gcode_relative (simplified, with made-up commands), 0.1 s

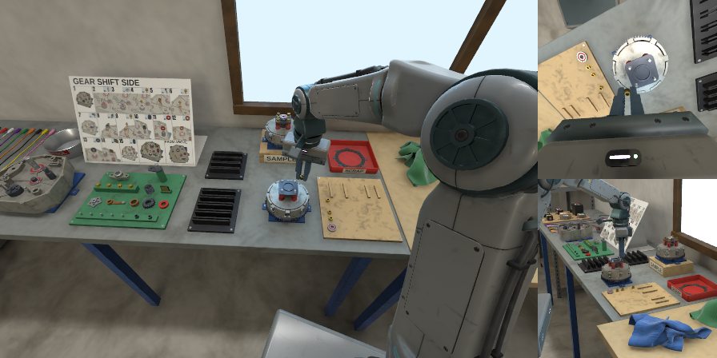R 476 257 135, -1 -1 -100, -1 100 -1, 9. Base. Head 21 46. Camera -1 179 616, 65 24 -72, 35 -94 0

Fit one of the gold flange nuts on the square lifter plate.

G91 G1 X-0.9 Y4.4 Z-1.8 A0.2 B0.1 C3.8 S0.0
